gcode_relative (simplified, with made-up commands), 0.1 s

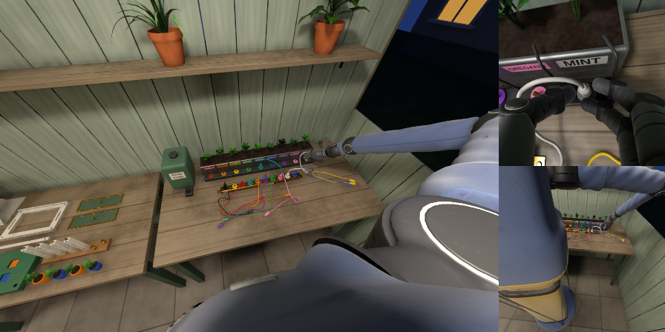R 711 -737 900, 61 1 -79, -25 -95 -21, 15, tips 0 -20 175, 15 24 178, -15 10 175. Base. Camera 127 -43 1736, 61 -26 -75, -40 -92 -1

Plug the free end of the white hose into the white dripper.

G91 G1 X-0.2 Y-0.3 Z4.4 A-0.2 B0.4 C0.5 S26.0
M100 (thumb) 0.0 2.2 0.2
M100 (index) 0.0 -3.0 0.0
M100 (middle) 0.0 1.2 0.4
M100 (base) -0.1 0.0 0.0
